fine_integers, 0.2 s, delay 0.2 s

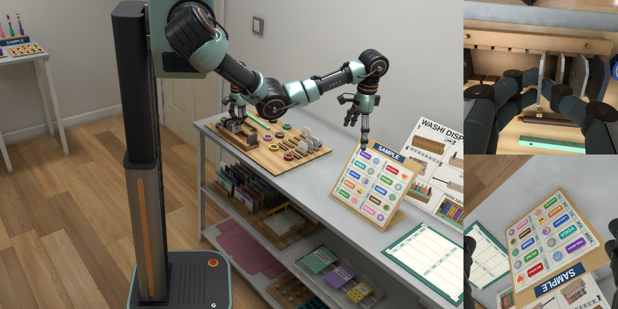R 594 -113 306, 0 0 -100, 0 100 0, 126, tips 0 -75 146, 12 74 147, -12 74 147. L 246 352 91, 4 -3 -100, -59 81 -4, 0, tips 0 6 145, 12 -7 146, -12 -8 146. Base. Camera 115 -1217 943, 6 84 -55, 100 -5 4
59428,-11254,30610,-1,-31389,30,12610,0,-7488,14559,1152,7362,14674,-1151,7362,14674,24613,35189,9104,-9656,29613,-579,0,0,639,14496,1151,-715,14646,-1152,-761,14618,0,0,0

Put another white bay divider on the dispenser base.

59390,-11261,30639,-1,-31403,12,12610,0,-7487,14560,1152,7360,14675,-1151,7360,14675,24673,35184,8493,-9671,29663,-400,0,0,-655,13898,1152,388,14145,-1151,349,14104,4,5,1
